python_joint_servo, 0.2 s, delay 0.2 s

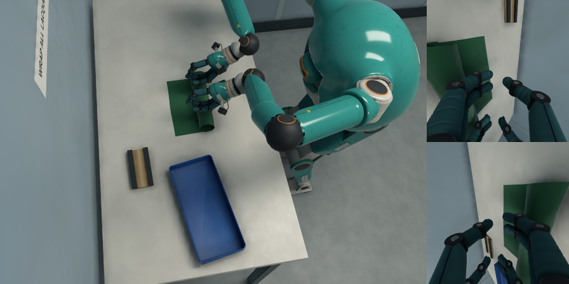R joints 106 52 -83 127 30 -90 -79, 554 -63 91, 80 3 -60, -60 -3 -80, 17, tips 0 -17 145, 12 16 146, -12 17 147. L joints 125 52 -105 125 -147 72 111, 568 49 95, 79 -12 -60, 59 -9 80, 16, tips 0 17 146, 12 -17 147, -12 -16 146. Torso joints 390. Base. Camera 666 757 1197, -12 -44 -89, -99 16 5
right.servo_j([1.846, 0.906, -1.450, 2.210, 0.523, -1.563, -1.376])
right.gripper.move(0.017)
right.move_thumb(0.000, -0.017, 0.145)
right.move_index(0.012, 0.016, 0.146)
right.move_middle(-0.012, 0.017, 0.147)
left.servo_j([2.183, 0.916, -1.826, 2.174, -2.562, 1.259, 1.939])
left.gripper.move(0.016)
left.move_thumb(0.000, 0.017, 0.146)
left.move_index(0.012, -0.017, 0.147)
left.move_middle(-0.012, -0.016, 0.146)
torso.move(0.390)
base.move(0.000, 0.000, 0.000)

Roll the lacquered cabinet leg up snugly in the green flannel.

right.servo_j([1.879, 0.911, -1.391, 2.225, 0.756, -1.580, -1.396])
right.move_middle(-0.012, 0.016, 0.146)
left.servo_j([2.254, 0.937, -1.813, 2.204, -2.314, 1.197, 1.853])
left.gripper.move(0.017)
left.move_index(0.012, -0.016, 0.147)
torso.move(0.388)
